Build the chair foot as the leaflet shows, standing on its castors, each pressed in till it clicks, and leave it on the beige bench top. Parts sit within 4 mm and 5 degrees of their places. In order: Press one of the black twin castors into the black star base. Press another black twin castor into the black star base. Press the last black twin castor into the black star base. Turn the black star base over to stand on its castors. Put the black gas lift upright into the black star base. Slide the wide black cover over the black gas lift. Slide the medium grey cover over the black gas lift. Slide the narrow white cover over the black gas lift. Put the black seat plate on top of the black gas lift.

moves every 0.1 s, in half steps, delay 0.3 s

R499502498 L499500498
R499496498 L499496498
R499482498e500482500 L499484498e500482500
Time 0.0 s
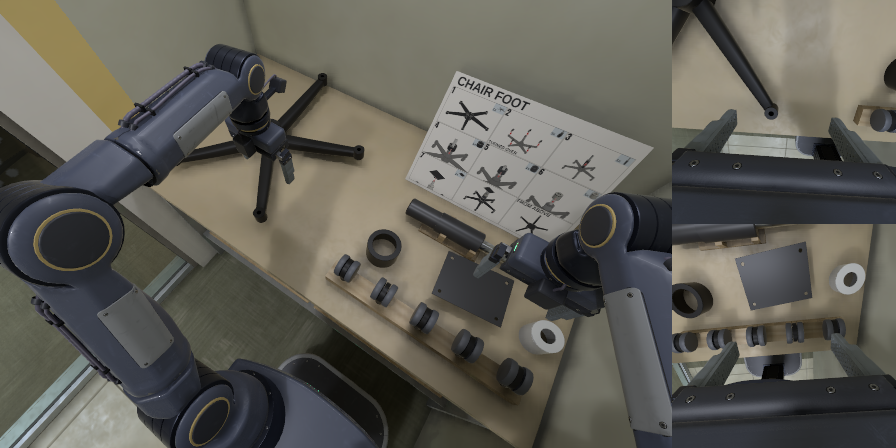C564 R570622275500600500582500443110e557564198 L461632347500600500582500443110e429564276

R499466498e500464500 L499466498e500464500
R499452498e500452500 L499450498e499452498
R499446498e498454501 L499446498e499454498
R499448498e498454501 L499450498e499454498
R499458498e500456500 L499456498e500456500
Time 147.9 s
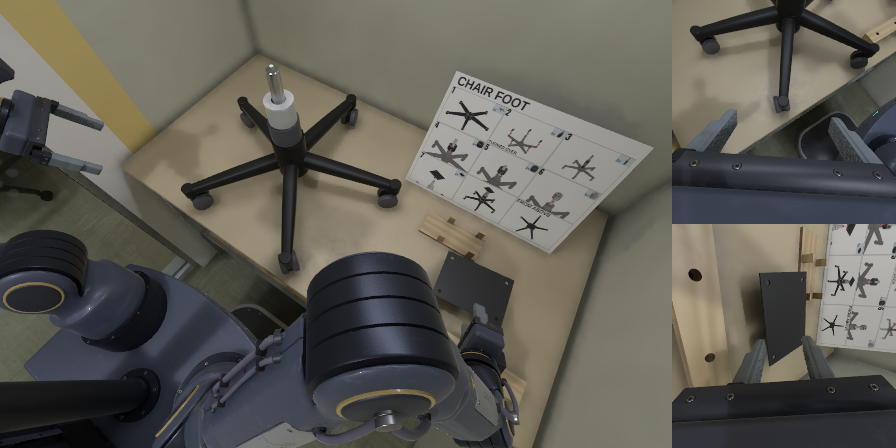C564 R567657271536566566528425559043e507554251 L379614347559579519531500405110e308568267

hold
hold
hold
R498500501
hold
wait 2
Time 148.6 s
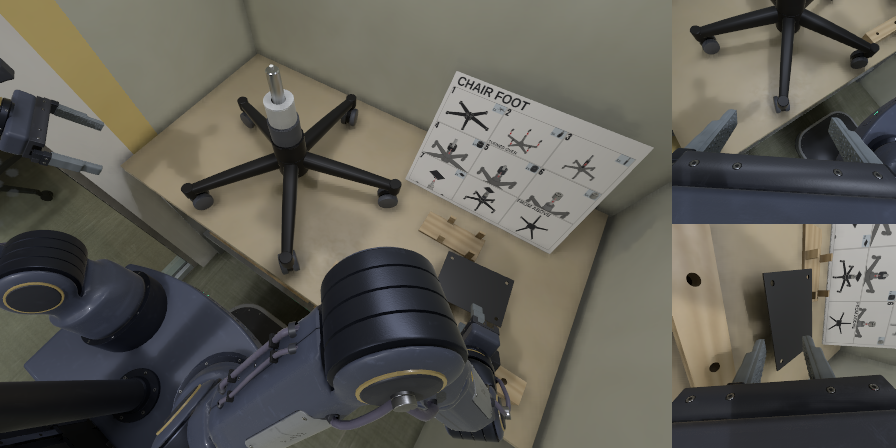C564 R567661272537566566532425558043e509557253 L379614347559579519531500405110e309567267

R509522513
R516540528
R520552537
R520550537
R519548535
R517540530500502500487
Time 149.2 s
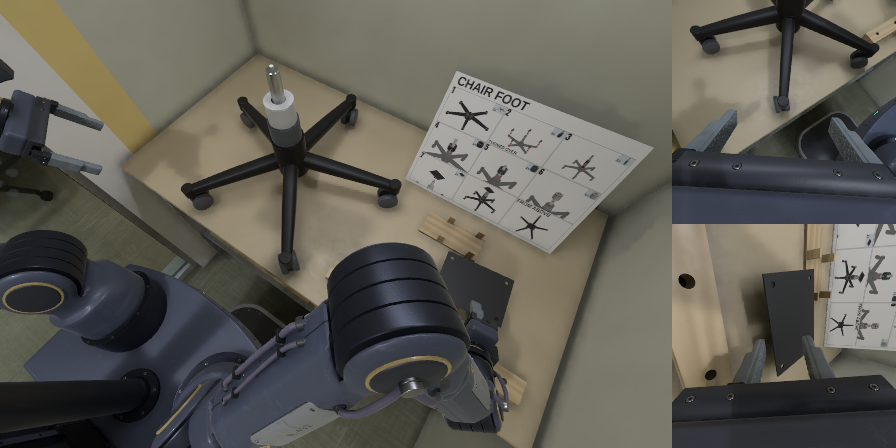C564 R569664275537566566532425558043e511560256 L379614347559579519531500405110e308568267

R513516522505502497500
R510492515511500495471
R509480513513500491500
R508476516517500489500
R510474520518500491500
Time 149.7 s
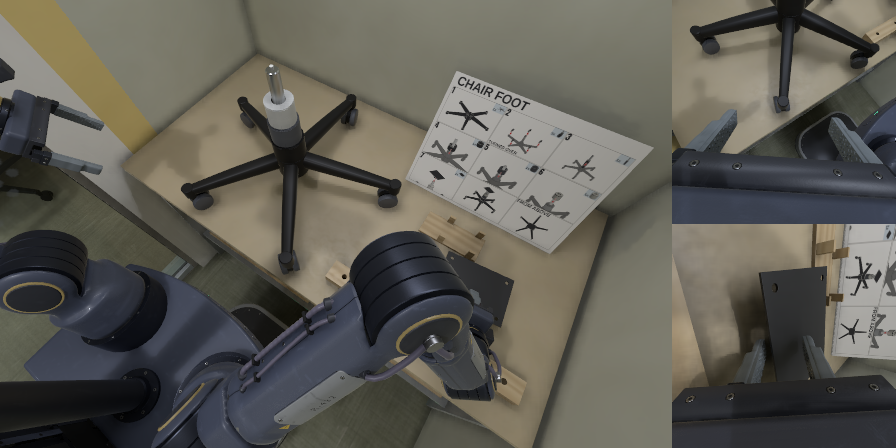C564 R574674283537565566532424556043e516569262 L379614347559579519531500405110e309568267

R509476518516500492500e504504498
R509482513513500491500
R505488511510500493500
R504494505
hold
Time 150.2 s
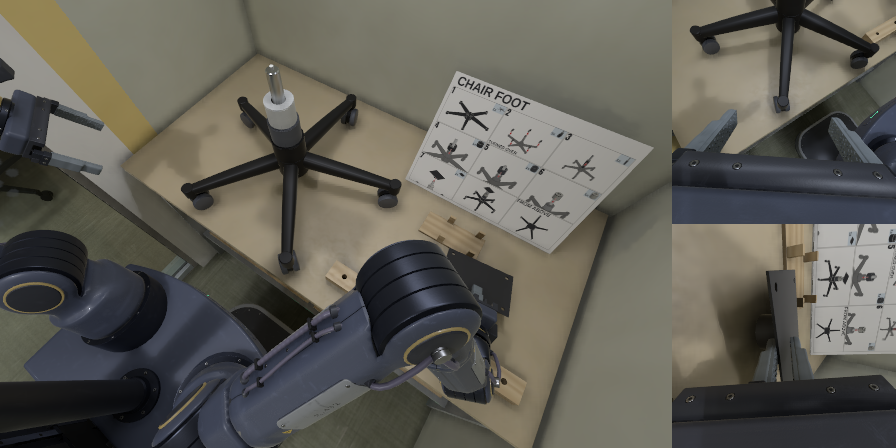C564 R576668288542552575526415545014e517569260 L379614347559579519531500405110e309568267

hold
R499502498500500500486
hold
hold
R498500501
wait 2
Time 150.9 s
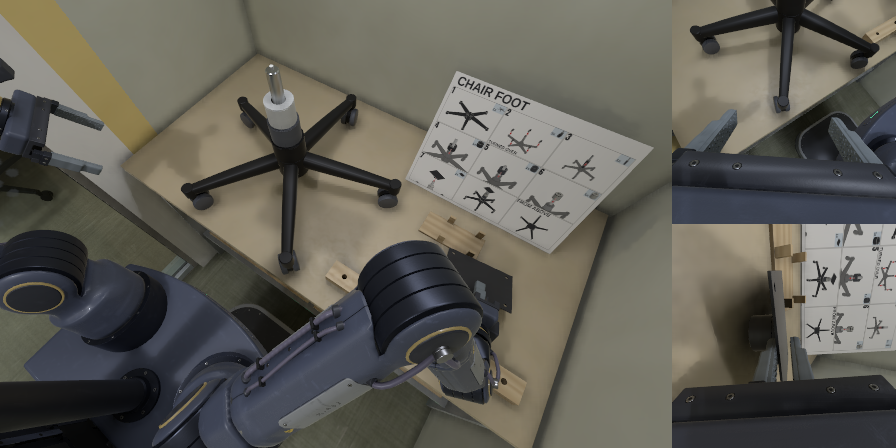C564 R577666289543547577523412541014e518570260 L379614347559579519531500405110e309568267

hold
hold
R492472488509500496500
R487440478518498491500
R486404471523494489500
R482386473522488489500
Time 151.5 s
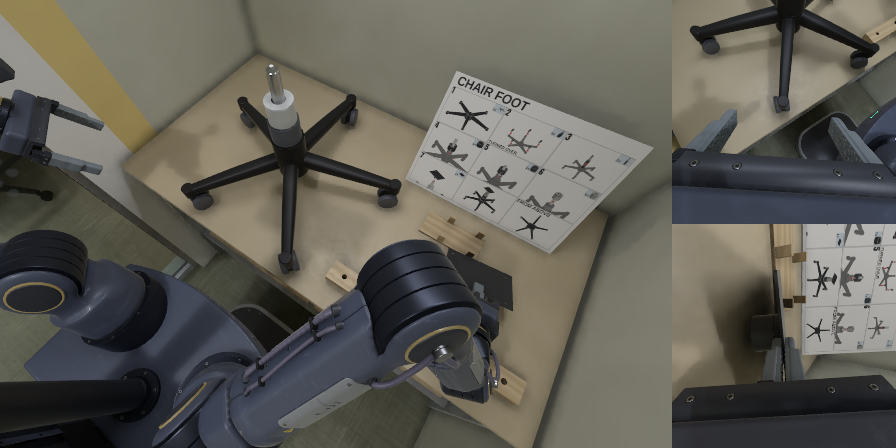C564 R577666289543548576523412542003e518570260 L380614347559579519531500405110e309568267

R482372477518482491500e461436443
R482372486516476492500e458442447
R479374497514470493500e457448448
R471380505513468494500e454454447
R454384525513468496500
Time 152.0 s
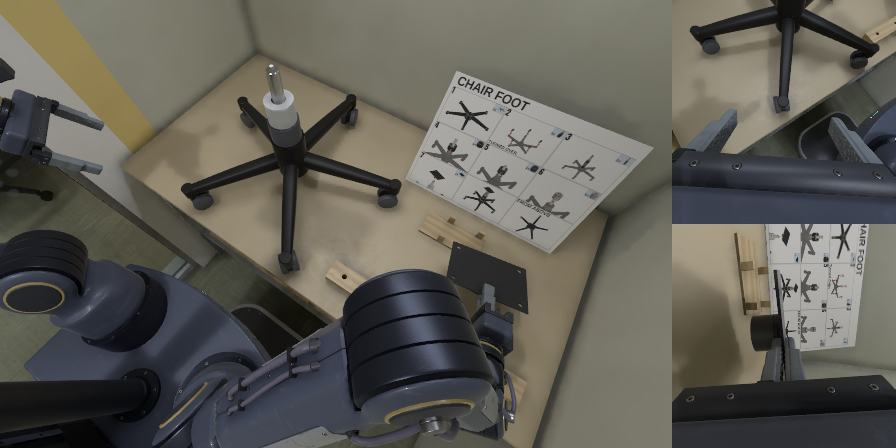C564 R573644283539535585515406531003e512557249 L380614347559579519531500405110e309567267

R439396543515468495500
R423412562516468497500
R420432568514470497500
R414442575513470500500
R413442578513470500500
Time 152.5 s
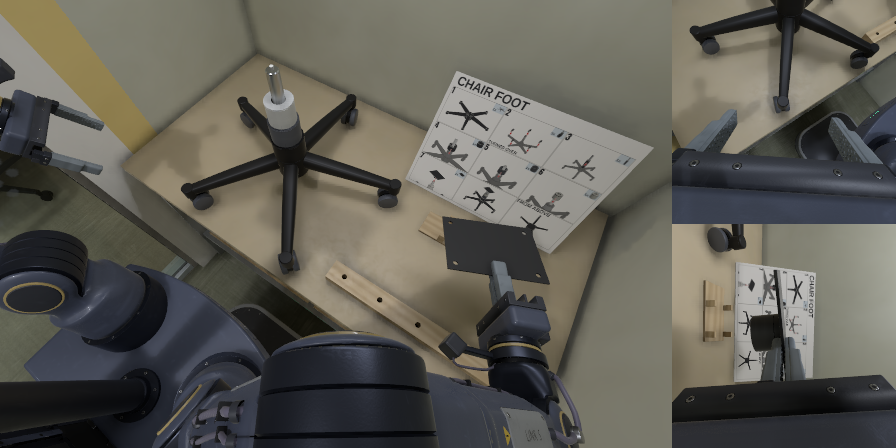C564 R563615287514526596504403525003e499545236 L380614347559579519531500405110e309568267

R414446575512470501500
R416448574512472501500
R415448573512472503500e484494508
R412444574515470504500
R414446574512470503500
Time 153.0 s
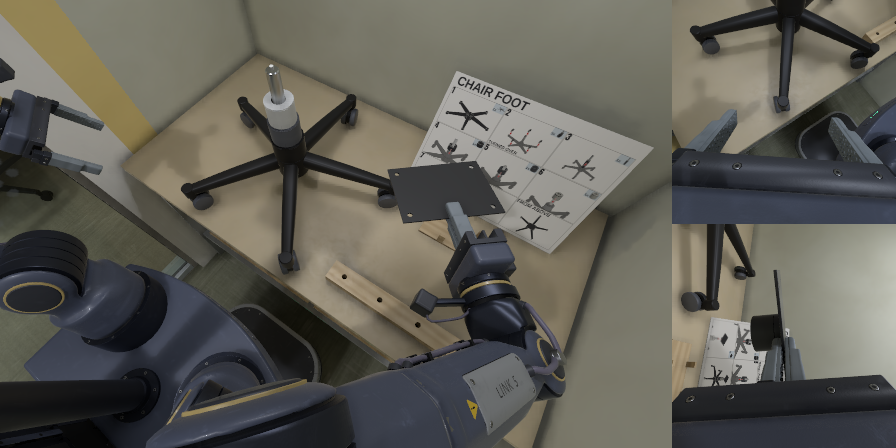C564 R541600306488518598498402517003e491540231 L380614347559579519531500405110e309568267

R417448572512472503500
R417448572512472505500
R414450574512472505500
R412456574512472505500
R412464574512472505500
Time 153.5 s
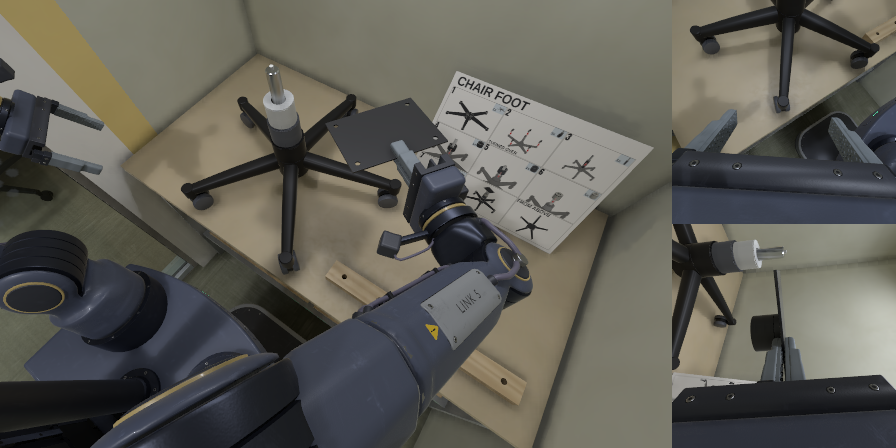C564 R520587325463510592496400509003e488539234 L379614347559579519531500405110e309568267

R412472579509480505500e487506551
R414480580e476502543
R413488581504498503500
R419496575
R426504572
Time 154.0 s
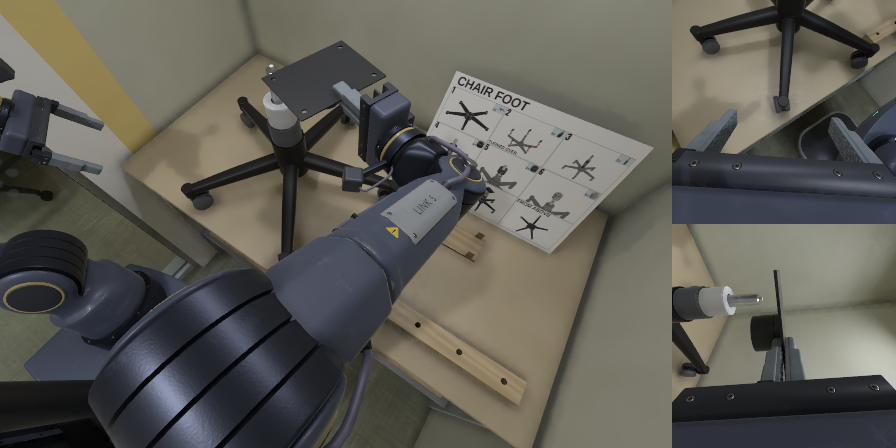C564 R497577345442502582498400501003e486541244 L380614347559579519532500405110e309568267

R435504563
R450504549
R465502533
R485500514
hold
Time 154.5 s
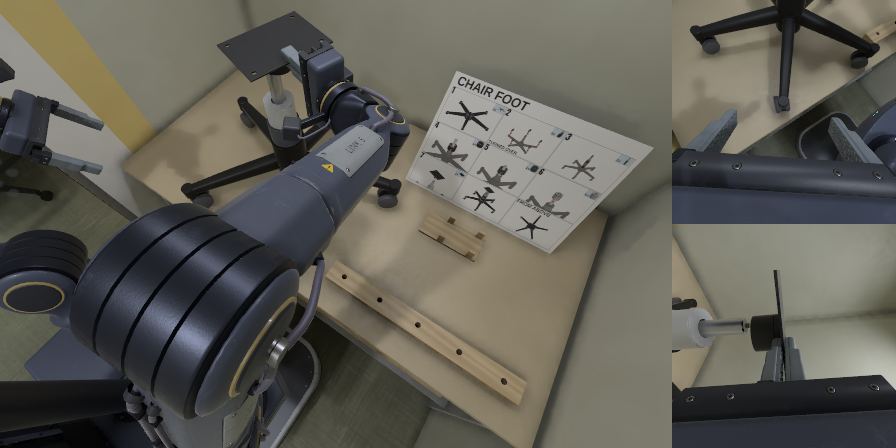C564 R477577365441502581499400501003e480542255 L379614347559579519532500405110e309568267

hold
hold
R502498499504500505500
hold
R503502496
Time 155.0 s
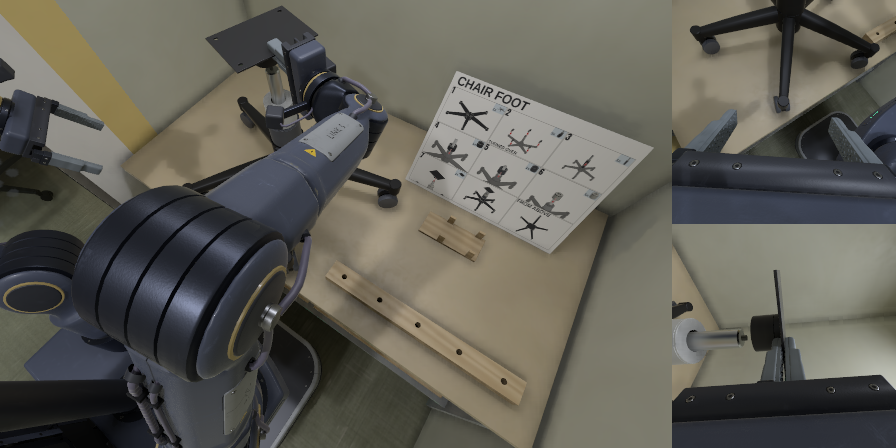C564 R472578370441502581499400501003e478542258 L379614347559579519531500405110e309568267

R505508493506500504500
R508514494
R506516495
R503514496504500503500
R501514497
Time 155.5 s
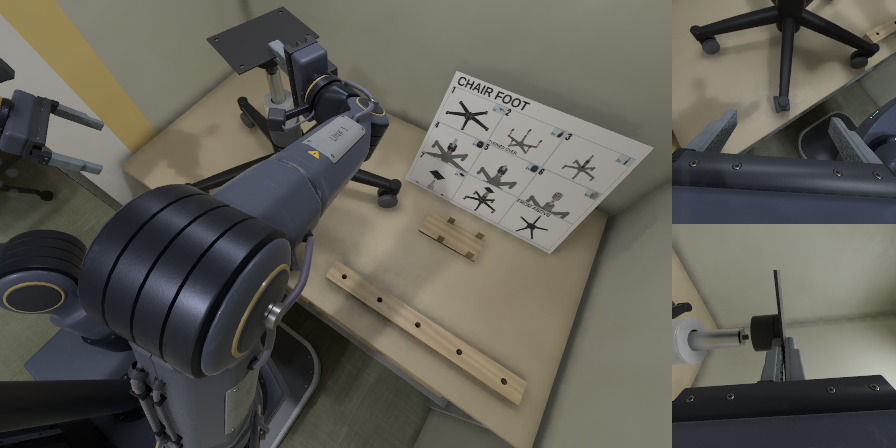C564 R472578369441500581500400500003e479543258 L379614347559579519531500405110e309568267

R499516498
R499516498
R499522498
R499526498
R499526498
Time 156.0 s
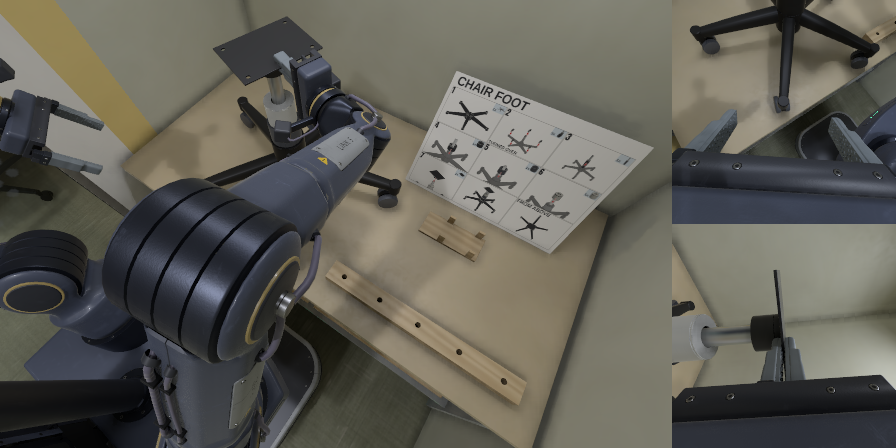C564 R473583369441499581501400499003e480544260 L379614347559579519531500405110e309568267

R499520498
R501514497
hold
hold
R501500497
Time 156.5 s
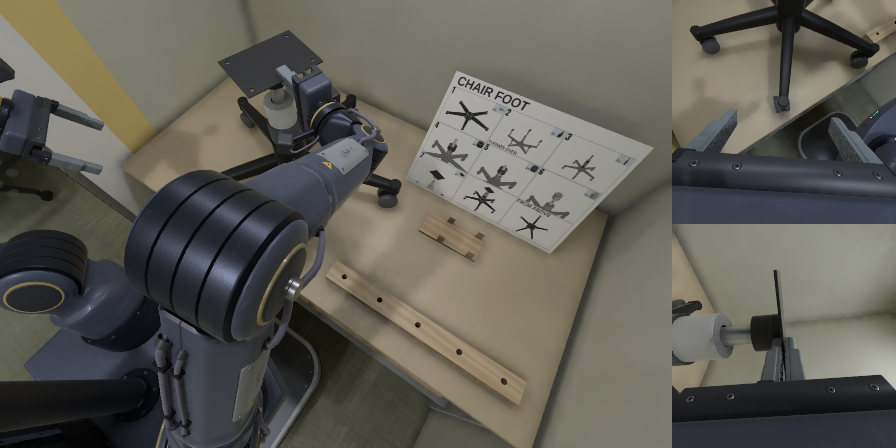C564 R473590369441499581501400499003e481546263 L379614347559579519531500405110e309568267

R503500496499500498527
R503498496
hold
R501502497501500502500
R499504498
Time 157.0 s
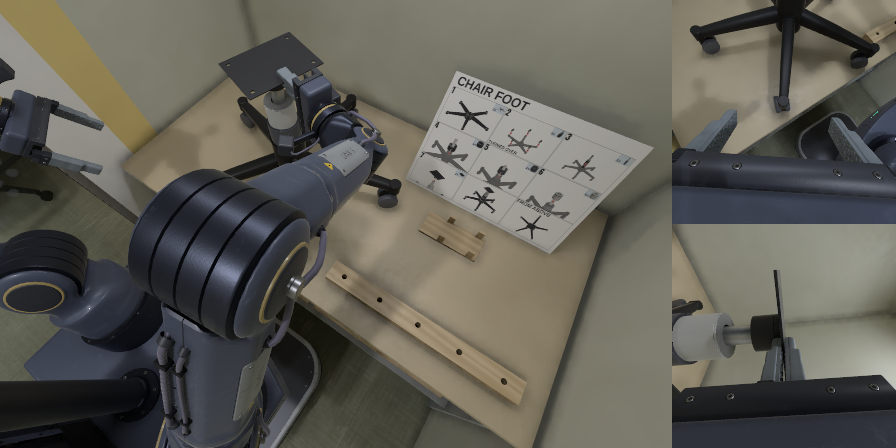C564 R473590369441499581500400499003e481546263 L379614347559579519531500405110e309568267

hold
R503502496
R513502480e498496492
R526502463500500500540
R537502444500500500540
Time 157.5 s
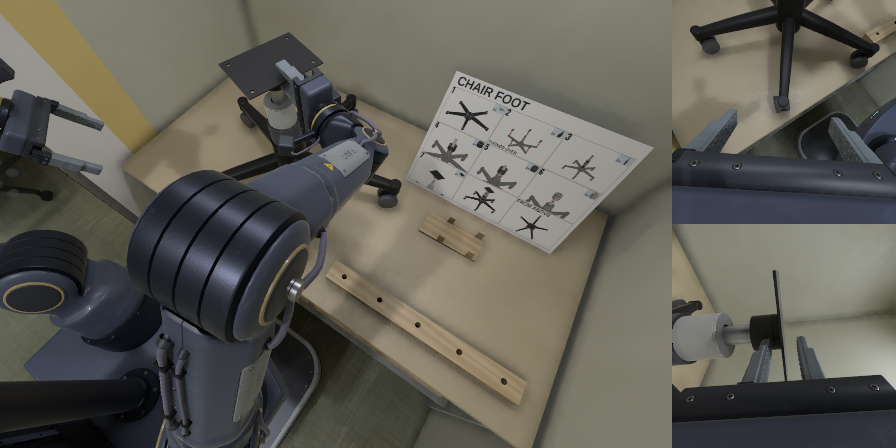C564 R474590368441498581501400499030e481546263 L379614347559579519531500405110e309568267

R546504435500500500540
R545502438500500500540
R540502445500500500540
R531502454500500500540
R524502466500500500540
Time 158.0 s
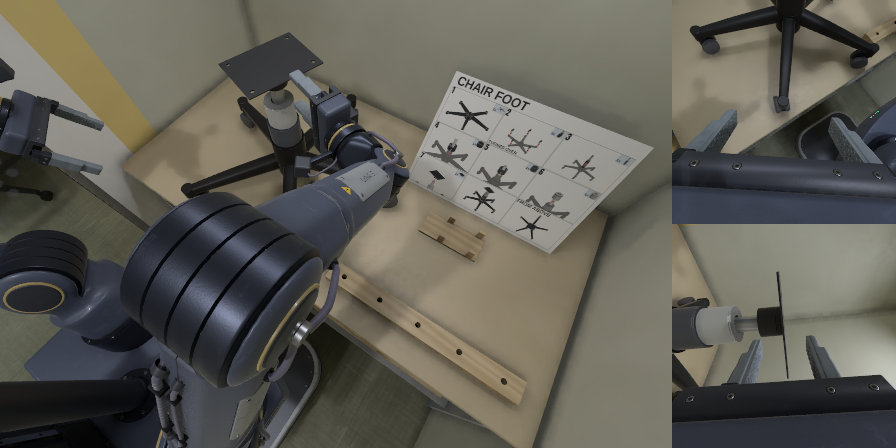C564 R482590357442498581501400499059e483544257 L379614347559579519531500405110e309568267

R513502480
hold
hold
R500502500
hold
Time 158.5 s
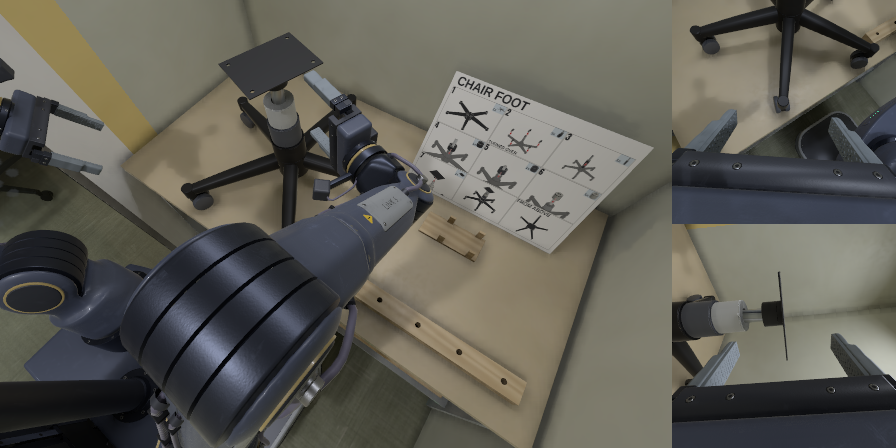C564 R488590348442498581501400499110e486543251 L379614347559579519531500405110e309568267

hold
hold
hold
hold
hold
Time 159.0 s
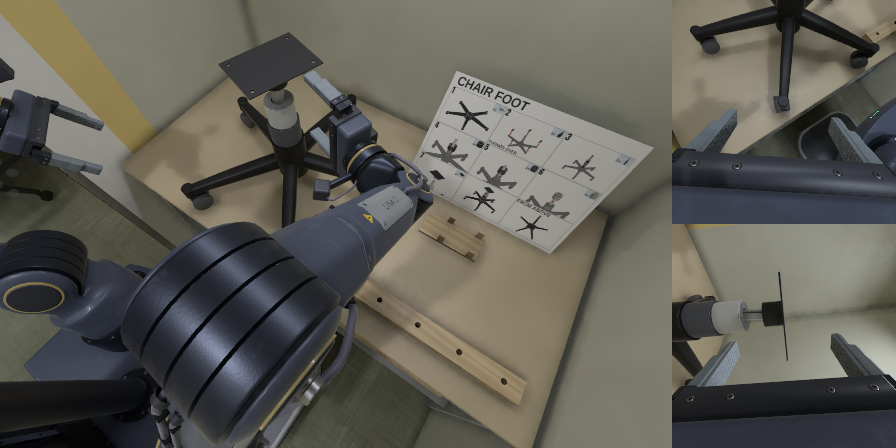C564 R488590348442498581501400499110e486543251 L379614347559579519531500405110e309568267

hold
hold
hold
hold
hold
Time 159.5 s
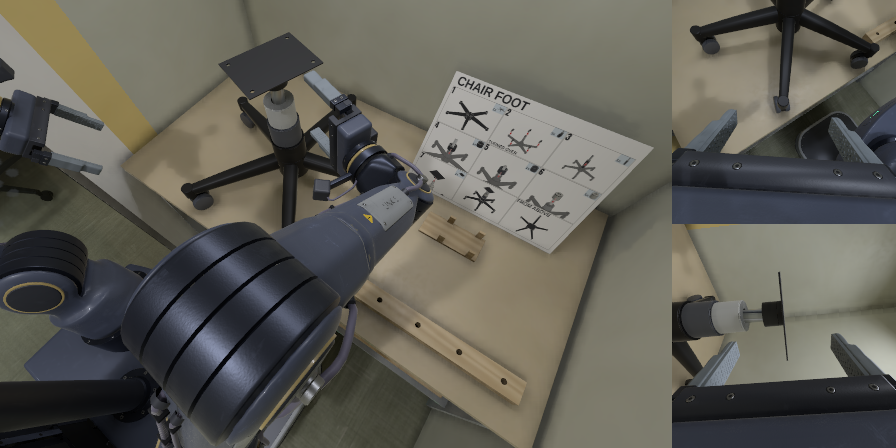C564 R488590348442498581501400499110e486543251 L379614347559579519531500405110e309568267

done
